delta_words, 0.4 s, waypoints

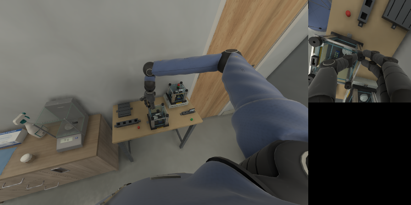R -40 693 575, -4 100 7, -53 -8 84, 11, tips 0 -17 175, 15 18 178, -15 15 178. Base. Head -14 48. Camera 858, 0 75 67, 100 0 0

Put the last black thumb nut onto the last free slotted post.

R up 1 ccw 1 close 11t500503499i500497499m500498499 B500500500 E500500
